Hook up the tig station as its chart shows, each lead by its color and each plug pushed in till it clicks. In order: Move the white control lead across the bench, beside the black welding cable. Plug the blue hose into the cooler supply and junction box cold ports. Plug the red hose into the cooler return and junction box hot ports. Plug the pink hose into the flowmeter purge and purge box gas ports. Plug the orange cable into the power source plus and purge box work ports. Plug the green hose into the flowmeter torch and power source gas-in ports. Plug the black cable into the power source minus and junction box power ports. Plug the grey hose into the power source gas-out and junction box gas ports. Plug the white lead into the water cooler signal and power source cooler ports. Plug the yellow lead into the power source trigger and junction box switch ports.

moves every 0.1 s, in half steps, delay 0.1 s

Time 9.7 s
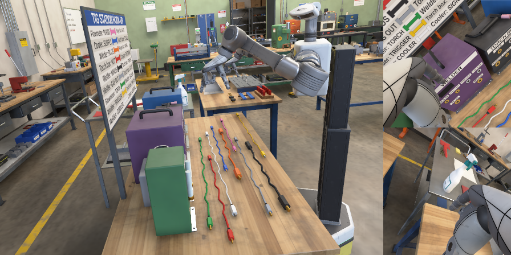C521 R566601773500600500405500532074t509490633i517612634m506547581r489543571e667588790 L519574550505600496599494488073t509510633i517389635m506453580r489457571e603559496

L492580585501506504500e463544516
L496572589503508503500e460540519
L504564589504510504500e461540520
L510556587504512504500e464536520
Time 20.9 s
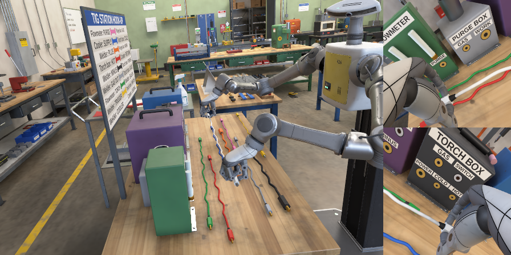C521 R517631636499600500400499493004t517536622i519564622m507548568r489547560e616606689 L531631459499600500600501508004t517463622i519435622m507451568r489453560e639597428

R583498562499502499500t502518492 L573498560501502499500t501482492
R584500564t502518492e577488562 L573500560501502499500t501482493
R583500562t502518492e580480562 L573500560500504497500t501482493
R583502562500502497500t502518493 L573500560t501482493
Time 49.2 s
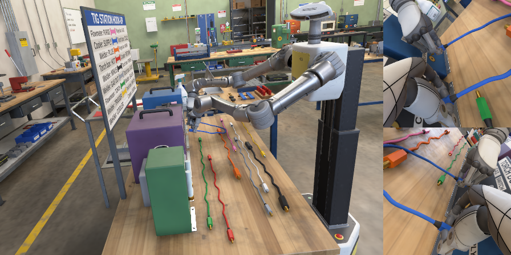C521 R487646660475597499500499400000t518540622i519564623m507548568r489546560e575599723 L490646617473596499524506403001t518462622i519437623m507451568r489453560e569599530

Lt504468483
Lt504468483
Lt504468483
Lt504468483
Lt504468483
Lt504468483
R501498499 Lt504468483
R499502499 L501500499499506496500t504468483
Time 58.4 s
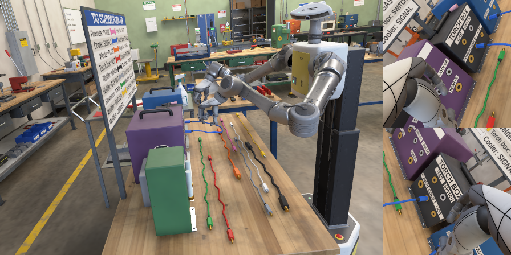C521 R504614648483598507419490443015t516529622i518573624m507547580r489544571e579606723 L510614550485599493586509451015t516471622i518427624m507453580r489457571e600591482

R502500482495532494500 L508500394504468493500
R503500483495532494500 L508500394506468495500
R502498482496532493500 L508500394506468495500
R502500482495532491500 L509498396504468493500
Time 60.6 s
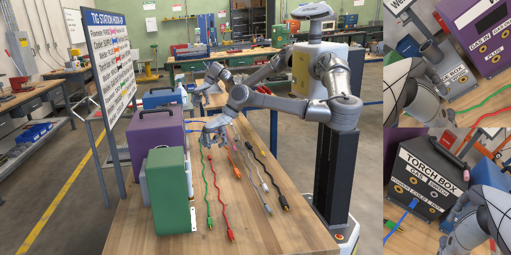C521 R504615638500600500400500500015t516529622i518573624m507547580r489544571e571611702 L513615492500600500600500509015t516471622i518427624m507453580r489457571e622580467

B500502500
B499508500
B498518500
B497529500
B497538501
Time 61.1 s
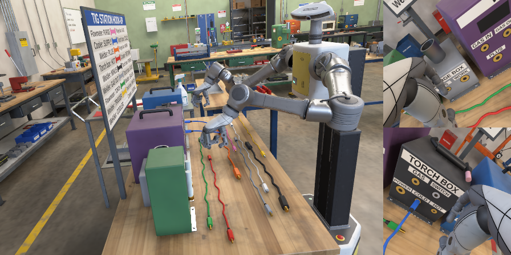C521 R505616634500600499400500500015t516529622i518573624m507547580r489544571e572611695 L514615488500600500600500509015t516471622i518427624m507453580r489457571e624580460

B496546501
B495552501
B495557500
B494560501
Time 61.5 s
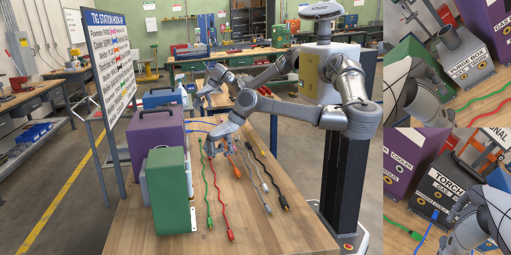C521 R508616611500600500400500499015t516529622i518573624m507547580r489544571e575611672 L517616466500600500600500510015t516471622i518427624m507453580r489457571e627580438

B494562501
B494561501
B495558501
B495554501
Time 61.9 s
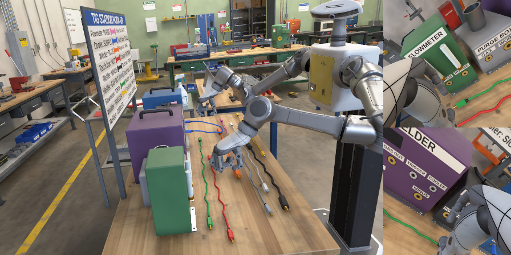C521 R512615584500600500400500499015t516529622i518573624m507547580r489544571e579611646 L521616439500600500600500510015t516471622i518427624m507453580r489457571e631580411

B495549500
B496541500
B497532501
B498522501
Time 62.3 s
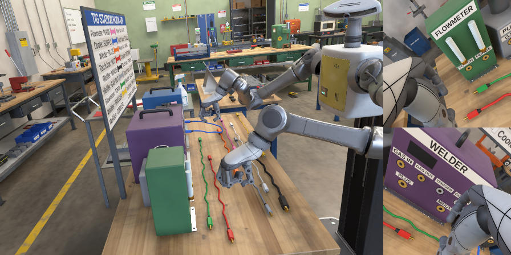C521 R514615566500600500400500499015t516529622i518573624m507547580r489544571e581611631 L524616421500600500600500510015t516471622i518427624m507453580r489457571e633580397

B499512500
hold
hold
L503496503
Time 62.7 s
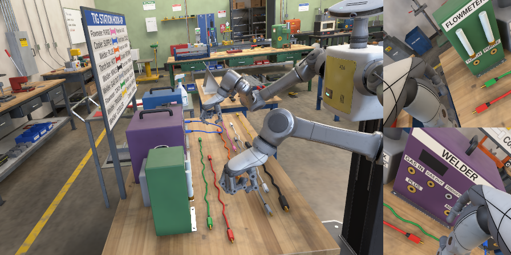C521 R515615560500600500400500499015t516529622i518573624m507547580r489544571e582611625 L525615415500600500600500510015t516471622i518427624m507453580r489457571e634580390

hold
hold
hold
hold
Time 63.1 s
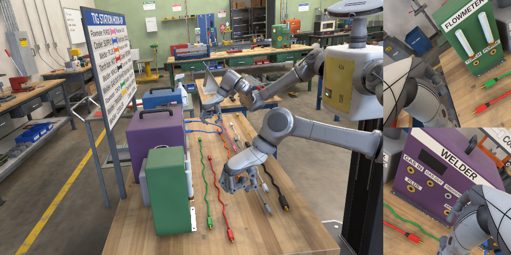C521 R515615560500600500400500499015t516529622i518573624m507547580r489544571e582611625 L525616414500600500600500510015t516471622i518427624m507453580r489457571e635580390

hold
R500512503 L498510504
R496528501 L493528501
R490554501 L486552500
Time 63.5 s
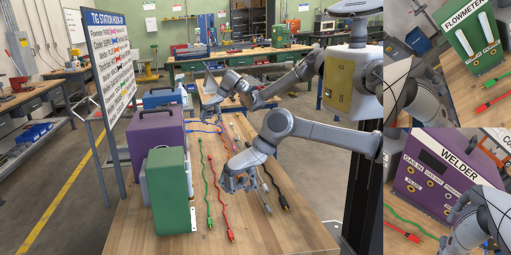C521 R515617560500600500400500499015t516529622i518573624m507547580r489544571e582612625 L525617415500600500600500510015t516471622i518427624m507453580r489457571e634582391

R484572501 L482570501
R483580502500502500500 L480578502
R484578504 L480574502499502501500
R490560504 L486558502
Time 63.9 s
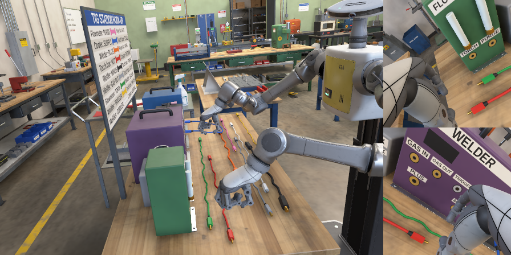C521 R511631560501600500400501500015t516529622i518573624m507547580r489544571e586617625 L521631414500600500600500510015t516471622i518427624m507453580r489457571e632589394

R494538503 L491538503
R499518501 L497518503
hold
hold
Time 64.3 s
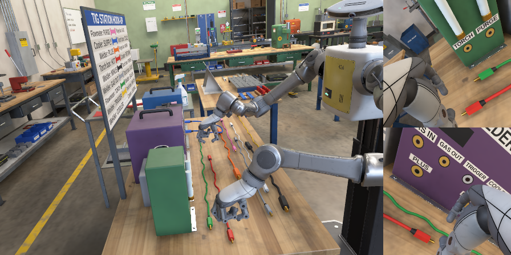C521 R509640560500600500400500500015t516529622i518573624m507547580r489544571e589620625 L518640414500600500600500509015t516471622i518427624m507453580r489457571e630594397

hold
R501498504
hold
L503496500
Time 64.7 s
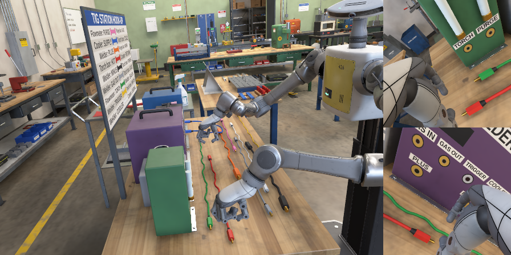C521 R509640560500600500400500500015t516529622i518573624m507547580r489544571e589620625 L518640414500600500600500509015t516471622i518427624m507453580r489457571e630595397

hold
hold
hold
R503514494500498500500t500502500i500498500 L502514511t500499500i500501500
R502532484500496500500t500505499i500495499m500500499r500500499 L501532521500502500500
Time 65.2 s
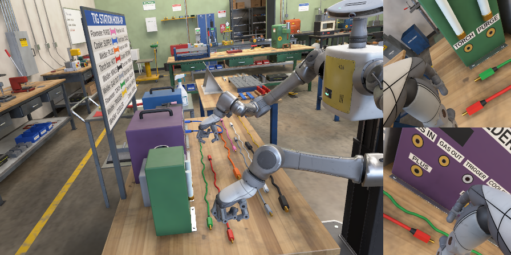C521 R509641560500600500400500500015t516529622i518573624m507547580r489544571e589621624 L518640414500600500600500509015t516471622i518427624m507453580r489457571e630595397

R501554475499494501500t500501500i500499500m500500501r500500501e507514488 L498554532
R501568472499494501500t500499500r500500501e510516485 L497568538500504500500
R501564477499496501500 L499566534
R503552486499496501500t500502500i500498500 L501552521t500498500i500502500
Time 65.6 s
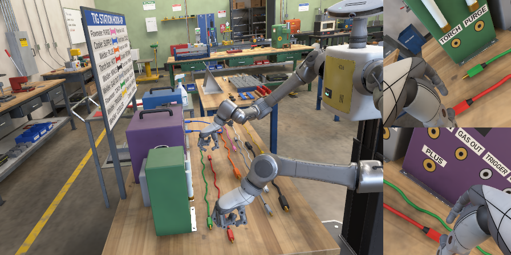C521 R509653554500600500400500496013t516530622i518572624m507547580r489543572e591624621 L517653421500600500600500507014t516471622i518428624m507453580r489457571e629603401

R503538494t501505500i501495500 L502538511t501495500i500505500
R503526500 L504524504t501495500i501505500
R501514501t501505500i501495500 L501512501t501495500i501505500
R501506501t501504500i500495500 Lt501495500i501505500
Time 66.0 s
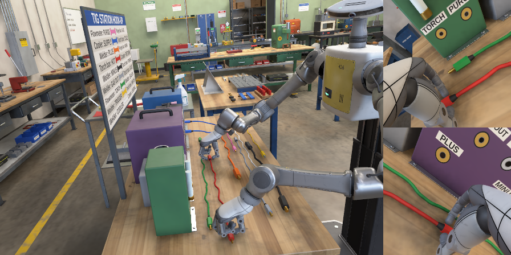C521 R509661553500600500400500494007t517534622i519567623m507547581r489544572e593626620 L517661422500600500600500507007t517466622i519432624m507453580r489457571e629607403

Rt500503499i500497499m500500499r500500499 L503504503t500499500i499500500
Rt501510497i501491496m500500497r500500497 Lt501493497i501506497m500500499r500500499
Rt502517493i503485492m500500496 Lt501486495i502513494m500500497r500500497
Rt501518493i503484492r500500497 Lt502481493i504518492m500500496r500500497
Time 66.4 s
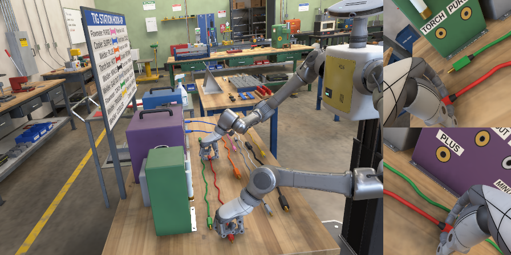C521 R509661553499600499400499494004t517536622i519565622m507547578r489544570e593627620 L517661423500600500600500507004t517464622i519434622m507453579r489457570e629607404

R503500503t501518493i503483492m500500497r500500497 L503500503t501482493i503517492r500500497
R503496503t502518494m500500497r500500497 L503496503t502482493m500500497r500500497
R503482503t501518494m500500497r500500497 L503482503t502482493m500500497r500500497
R501468501t501518493m500500497r500501497 L501466501t501482493m500500497r500499497
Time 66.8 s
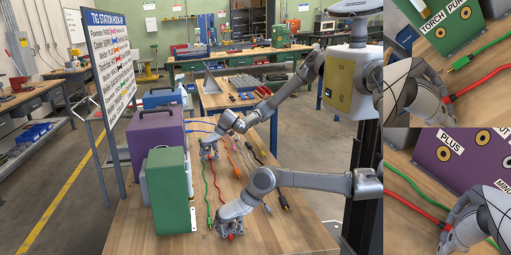C521 R509661553500600499400500494003t517537621i519565622m507548575r489544566e593627620 L517661423500600500600500507003t517463621i519435622m507453575r489457567e629607403

R501464501t501518493m500500497r500501497 L501462501t501482493m500500497r500499497
R503470503t501518492m500500497r500501497 L504468502t501482493m500500497r500499497
R503482503t501518492m500500497r500501497 L503480503t501482493m500500497r500499497
Rt501518493m500501497 Lt501482493m500499498
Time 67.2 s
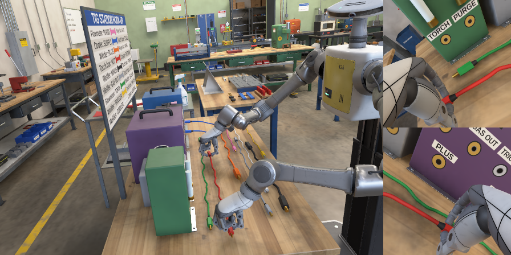C521 R509654553500600499400500494003t517537622i519565622m507548570r489545562e591625621 L517654423500600500600500507002t517463622i519435622m507453570r489455562e629604402

Rt501518493r500501499 Lt501482493m500499498r500499499
Rt501518493r500501499 Lt501482493m500499499r500498499
Rt501518493 Lt501482493i503516493m500499499
Rt501518493 Lt501482493
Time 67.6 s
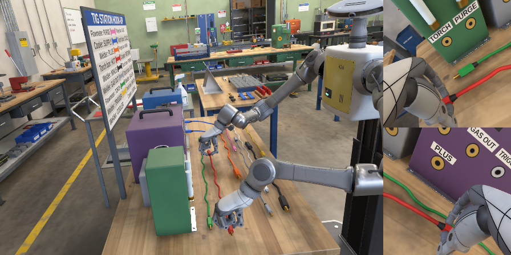C521 R509654553500600500400500494003t517537622i519564622m507549568r489546560e591625621 L517654423500600500600500507003t517463622i519436622m507452568r489453560e629604402

R503490500t501518493 L503490503500502500500t502482492
R501480499500496500500t501518492 L501480504500506500500t502481492
R502462496501490501500t501518492 L501460507499510501500t502481492
R503440494501486501500t501518493e474470508 L501438510499514501500t501482492
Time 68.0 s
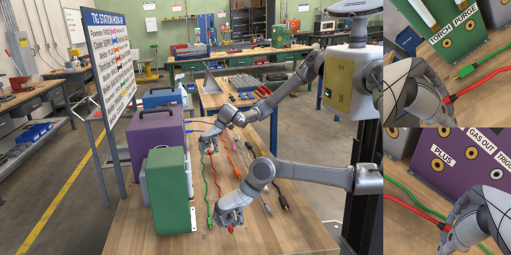C521 R509652552500600500400500493003t517537622i519564622m507549568r489546560e591624621 L517653423500600500600500505003t517463622i519436622m507451568r489453560e629603401

R503424492501482501500t501518493e469462510 L502422517499518501500t501482492
R505414490501476501500t501518493e467458509 L502414526499522501500t501482492
R506418492501474501500t501518493e471458510 L502418534499528501500t501482493
R507432493501470501500t501518493i503485493 L503432544497530503500t501482493
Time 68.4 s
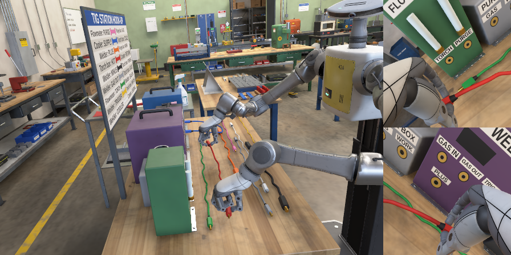C521 R509635550498600501403498477003t517537622i519564622m507549568r489546560e584615624 L517635427498600498599502489003t517463622i519436622m507451568r489453560e627592397

R506450497501468501500t501518492 L504450557497532503500t501482493
R507466502501466501500t501518492 L503466568499536501500t501482492
R508476503503464503500t501518492 L503474574499536501500t501481492
R510480505501464504500t501518493 L503476577497536503500t501481492
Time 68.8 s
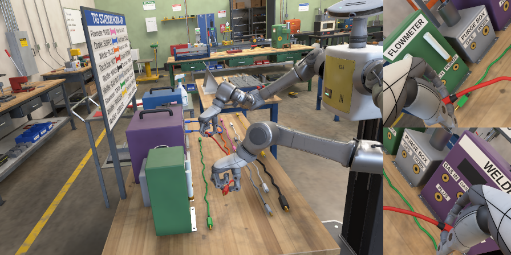C521 R511626549496600503411497454003t517537622i520564622m507549568r489546560e582609629 L517626439496600497593503464003t517463622i519436622m507451568r489453560e623588397

R510480505500464503500t501518493 L505478575497536503500t501482493
R510480505501464501500t501518493 L505480575497536503500t501482493
R508478506503466503500t501518493 L505480575497536503500t501482493i503515493
R510478505503466503500t501518493 L503480577499536501500t501481492
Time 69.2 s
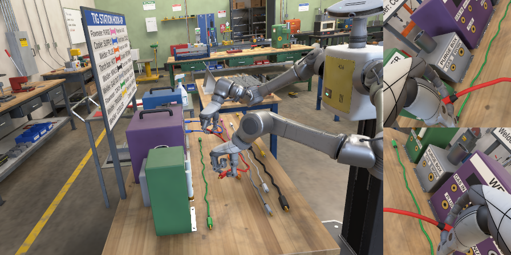C521 R512622550492600503427497431003t517537622i520564622m507549568r489546560e581604634 L518622455492600495580503440003t517463622i519436622m507451568r489453560e616587400

R510480505501464501500t501518492 L503478577499536501500t501481492
R510480505501464501500t501518492 L505478575497536503500t501482492
R508480506500464503500t501518492 L505480575497536503500t501482492
R508478503500464503500t501518493 L505480575499536501500t501482492
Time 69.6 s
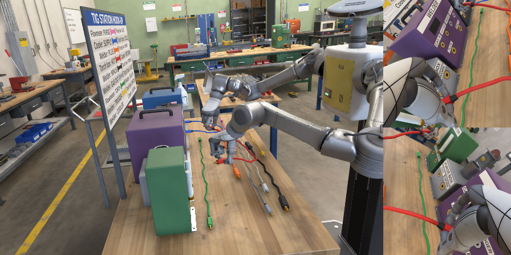C521 R514618550489599503448497414003t518537622i520565622m507549568r489546560e580598638 L518618471489599495561503421003t517463622i520436623m507451568r489453560e608585406

R510480505503466503500t501518493 L505478575499536501500t501482493
R510480505503466503500t501518493 L505478575497536503500t501482493
R510480505503464503500t501518492 L503480574497536503500t501482493
R510480505503464503500t501518492 L503480574497536503500t502482492
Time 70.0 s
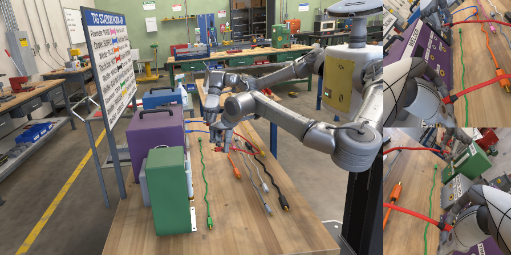C521 R515614551486599501473497404003t518537622i520565622m507549568r489546560e578593640 L519614488486599496537502407003t517463622i520436623m507451568r489453560e598584413

R508480503501466501500t501518492 L505480569500534503500t502482492
R507482502501472501500t501518493 L505482561499530501500t502482492
R507486502503478500500t501518493 L504486548499522501500t502482492
R506490503503484500500t501518493 L503490533499514501500t502482492
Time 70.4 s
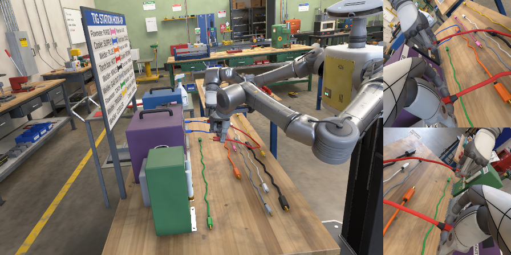C521 R516611551484599500496499400003t518537622i520565622m507549568r489546560e576589639 L519611502484599498513500401003t517463622i520436623m507451568r489453560e590582422

R506492500500490500500t501518492 L502492517500508500500t502482492
Rt501518492 L504496507501504501500t502482493
Rt501518492 Lt502482493
Rt501518493 L503498500500500500500t502482493
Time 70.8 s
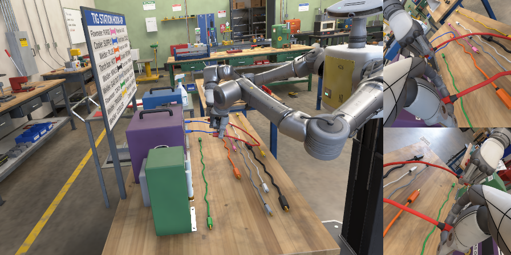C521 R517609551484599499503499400003t518537622i520565622m507549568r489546560e576588639 L519610505483599499508500400003t517463622i520436623m507451568r489453560e589582423

Rt501518493 Lt502482492
Rt501518493 Lt502482492
Rt501518492 Lt502482492
Rt501518492 Lt502482492
R503498497t501518492 L501498499t502482492
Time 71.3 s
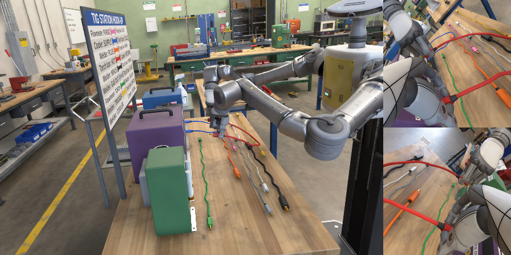C521 R517609551484599499503499400003t518537622i520565622m507549568r489546560e576588639 L519610505483599499508500400003t517463622i520436623m507451568r489453560e589582423

Rt501518492 L501500499t502482492
Rt501518492 Lt502482492
Rt501518493 Lt502482492
Rt501518493 Lt502482492
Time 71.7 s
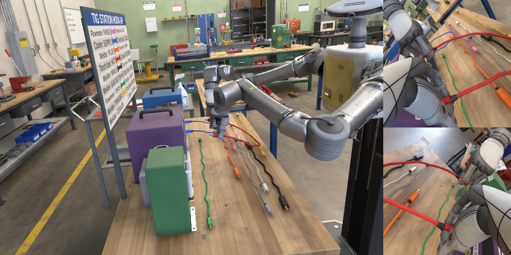C521 R517610551484599499503499400003t518537622i520565622m507549568r489546560e575588639 L519610505483599499508500400003t518463622i520436623m507451568r489453560e589582423

Rt501518492 Lt502482492
Rt501518492 Lt502482492
Rt501518492 Lt502482492 B500495500
Rt501518492 Lt502482492 B500488500
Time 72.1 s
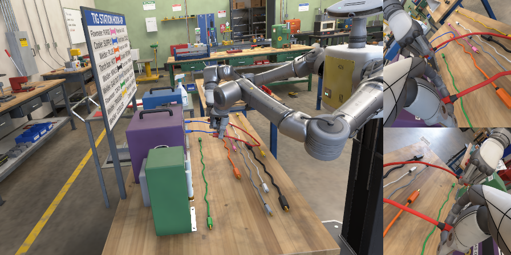C521 R517609551484599499503500400003t518537622i520565622m507549568r489546560e575588640 L519610505483599499508500400003t518463622i520436623m507451568r489453560e589582424

R503498506t501518492 Lt502482492 B500479500
Rt501518492 L503496509t502482492 B500471500
Rt501518492 Lt502482492 B500463500
Rt501518493 Lt502482492 B500456500
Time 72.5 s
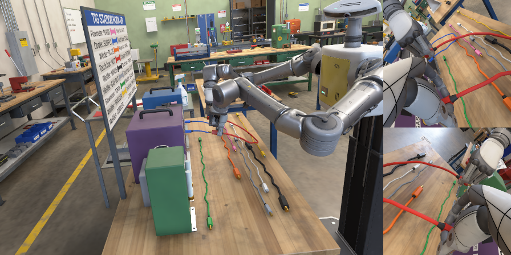C521 R516609561484599499503500400003t518537622i520565622m507549568r489546560e575588647 L519610515483599499508500400003t518463621i520436623m507451568r489453560e588582432

Rt501518493 Lt502482492 B500449500
Rt501518492 Lt502482492 B500444500
Rt501518492 Lt502482492 B500440499
Rt501518492 Lt502482492 B500435499
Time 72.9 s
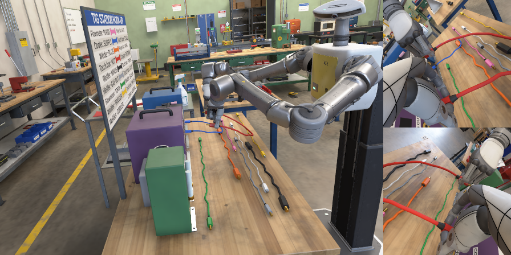C521 R515609587484599499503500400003t518537622i520565622m507549568r489546560e574588675 L517610541483599499508500400003t518463621i520436623m507451568r489453560e587582460

Rt501518492 Lt502482492 B500432500
Rt501518492 Lt502482492 B500430500
Rt502518492 Lt503482492 B500429499
Rt502518492 Lt503482492 B501429499
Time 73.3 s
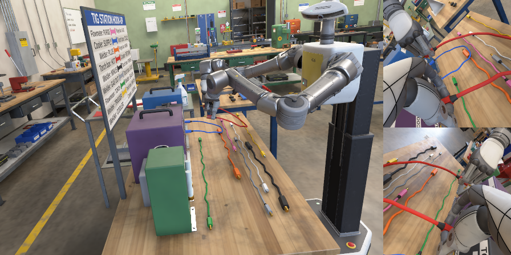C521 R513609618484599499502499400003t518537621i520565622m507549568r489546560e572588706 L516610572483599499507500400003t518463621i520436623m507451568r489453560e585582490

Rt502518492 Lt503482492 B501431500
Rt502518492 Lt503482492 B500433500
Rt502518492 Lt503482492 B500436500
Rt502518492 Lt503482492 B500440500
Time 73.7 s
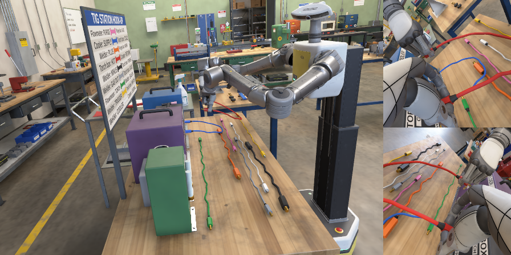C521 R511610648484599499502499400003t518537621i520565622m507549568r489546560e570588735 L514610602483599499507500400003t518463621i520436623m507451568r489453560e583582519

Rt502518492 Lt503482492 B500445499
Rt502518492 B500451499
Rt502518492 B500458500
Rt502518492 B500464500
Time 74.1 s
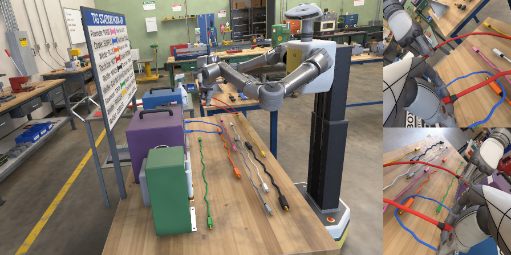C521 R510610670484599499502499400003t518537621i520565622m507549568r489546560e570588757 L513610624483599499507500400003t518463621i520436623m507451568r489453560e582582541

Rt502518492i502485493 B500472500
Rt502518492 B500480500
Rt501518492 B500489500
Rt502518492
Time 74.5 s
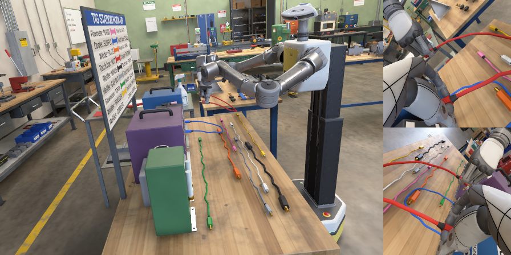C521 R510610679484599499502499400003t518537621i519565622m507549568r489546560e569588765 L512610633483599499507500400003t518463621i520436623m507451568r489453560e582582549

Rt502518492
Rt502518492
Rt502518493
Rt502518493
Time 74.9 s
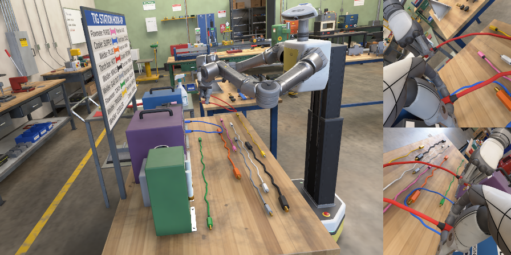C521 R510609678484599499502499400003t518537621i519565623m507549568r489546560e569588766 L512610632483599499507500400003t518463621i520436623m507451568r489453560e582582550

Rt502518492
Rt502518492
Rt502518492
Rt502518492
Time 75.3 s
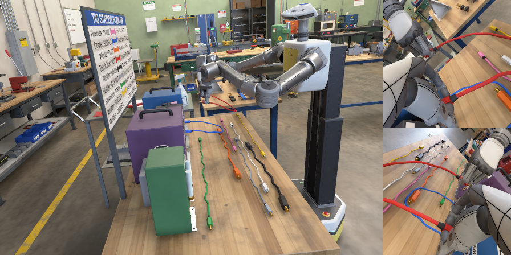C521 R510609679484599499502499400003t518537621i519565623m507549568r489546560e569588766 L512610632483599499507500400003t518463621i520436623m507451568r489453560e582582550

Rt501518492
Rt501518492
R501502501t501518492 L501502501
R496512501t501518492 L496512501
R487528501t501518492 L487528501
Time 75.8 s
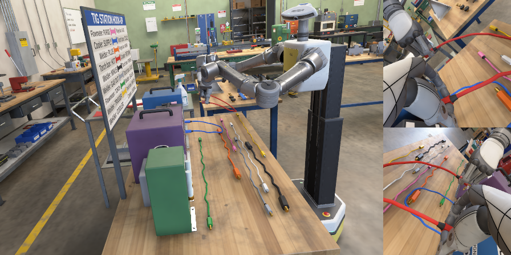C521 R510610679484599499502499400003t518537621i519565623m507549568r489546560e569588766 L512611632483599499507500400003t518463621i520436623m507451568r489453560e582582551

R477546502t501518492 L476546501
R470564503t501518493 L467562500
R463576504t501518493 L462576503
R460580504t501518492 L460580502
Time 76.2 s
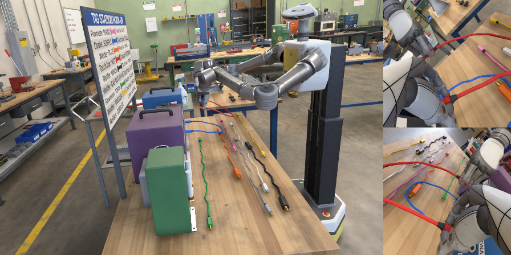C521 R505620679484599499502499400003t518537621i519565623m507549568r489546560e570592764 L507620633484599499507500400003t518463621i520436623m507451568r489453560e581586554

R463578504t501518492 L463578502
R469570502500502503500t501518492 L466568502
R473562501t501518492 L470560500500500503500
R476550501t501518492 L477552499
